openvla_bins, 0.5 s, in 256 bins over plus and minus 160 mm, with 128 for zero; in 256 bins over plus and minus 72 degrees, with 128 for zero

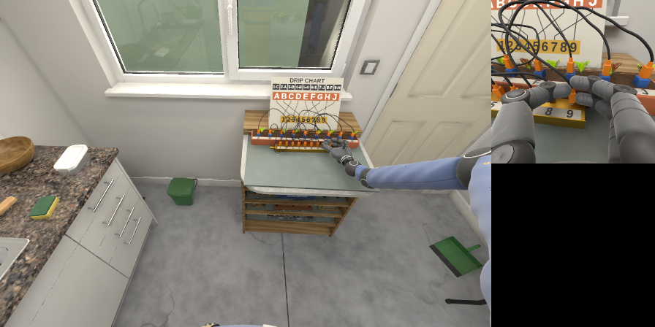R 492 -130 1216, -8 -59 81, 100 -2 9, 1, tips 0 -14 158, 15 4 159, -15 14 159. Base. Camera 1710, -1 -68 -73

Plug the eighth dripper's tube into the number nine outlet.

127 138 137 128 128 128 0 128 135 124 128 122 125 128 122 124 128 128 128
